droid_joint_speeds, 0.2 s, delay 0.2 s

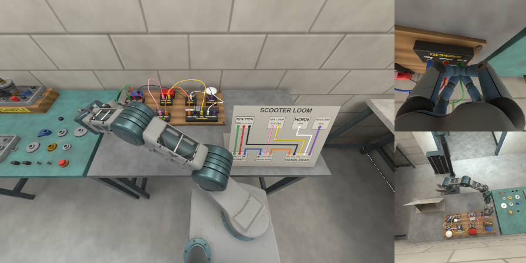R joints -47 -24 54 65 39 28 -17, 540 610 916, 65 17 -75, 34 81 47, 4, tips 0 -8 154, 9 0 153, 0 15 156, -14 0 156. Torso joints 576. Base. Head 2 56. Camera 10 164 1536, 56 2 -83, 3 -100 0

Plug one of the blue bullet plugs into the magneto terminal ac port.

[-0.01, 0.01, 0.04, -0.02, -0.01, -0.02, 0.02, 1.00, 0.000, 0.000, 0.000, 0.000, 0.000, 0.000, 0.000, 0.000, 0.000, -0.001, 0.000, 0.005, 0.000, 0.000, 0.000, 0.00, 0.00, 0.00]
